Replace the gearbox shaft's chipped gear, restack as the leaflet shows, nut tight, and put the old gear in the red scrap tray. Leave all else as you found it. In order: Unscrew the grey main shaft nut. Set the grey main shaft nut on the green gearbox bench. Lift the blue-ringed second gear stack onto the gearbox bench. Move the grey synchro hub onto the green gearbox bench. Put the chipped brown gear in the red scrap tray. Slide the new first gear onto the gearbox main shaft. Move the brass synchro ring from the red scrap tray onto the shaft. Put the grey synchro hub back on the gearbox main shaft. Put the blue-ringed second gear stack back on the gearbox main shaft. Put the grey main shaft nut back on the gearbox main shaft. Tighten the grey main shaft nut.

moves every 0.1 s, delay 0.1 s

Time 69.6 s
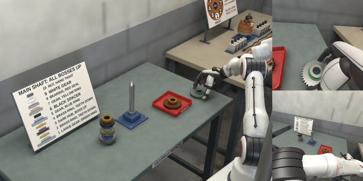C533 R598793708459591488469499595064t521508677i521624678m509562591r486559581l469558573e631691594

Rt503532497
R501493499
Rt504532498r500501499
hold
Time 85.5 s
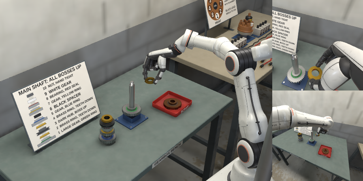C533 R518739657473591468424500565028t521531676i521597678m509564589r486561580l469559572e604668566

R464472480499489500500
R469480482500490501500
R474488485500492501500
R481498488499494501500t500518496i503482495
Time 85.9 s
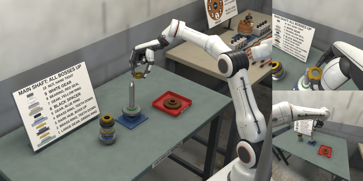C533 R504728649479591465415500552028t521531676i521597678m509564589r486561580l469559572e597671568

R487505492499496501500
R493510495
R497511497500499501500
R500507498
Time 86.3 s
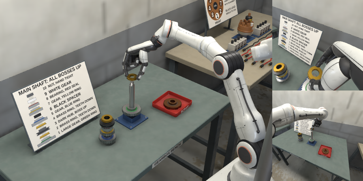C533 R498731646481591463412501548028t520531676i521596678m509564589r486561580l469559572e595673569

R501502499
hold
hold
hold
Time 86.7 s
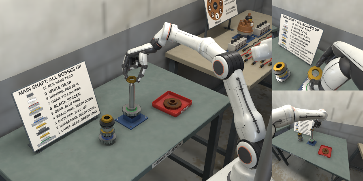C533 R498733646480591463412500547028t520531676i521596678m509564589r486561580l469559572e595673569

hold
hold
R502499500
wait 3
R500504498
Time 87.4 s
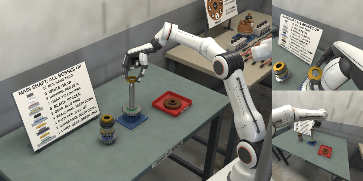C533 R498733646480591463412500547028t520531676i521596678m509564589r486561580l469559572e595673569

R499510498
R500514498t503518497
R501515499
R501516499
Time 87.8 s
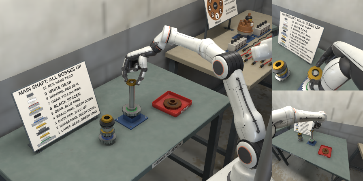C533 R498739645480591463412500547028t521530676i521596678m509564589r486561580l469559572e595673570

R501518499
R501525499
R501532499
R501537499
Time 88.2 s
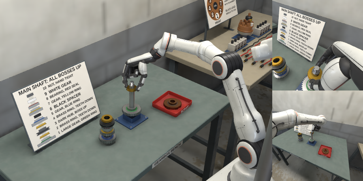C533 R498750645480591463412500547028t521530677i521596678m509564589r486561580l469559572e594675571

R501539499
R501537499
R501535499
R501528499
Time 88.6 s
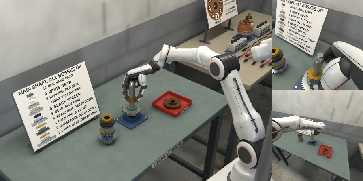C533 R498767645480591462412500547028t521530677i521596678m509564589r486561580l469559572e592678574

R501520499
R501513499
R501508499
R501503499
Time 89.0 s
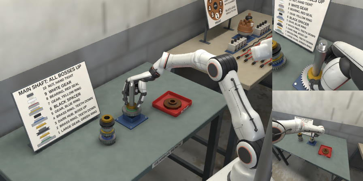C533 R498774645480591462412500547028t521530677i521596678m509564589r486561580l469559572e591680576

hold
hold
Rt500510498i501492498
R501500499500499500500t500501500i500499500
Rt500499500i500501500
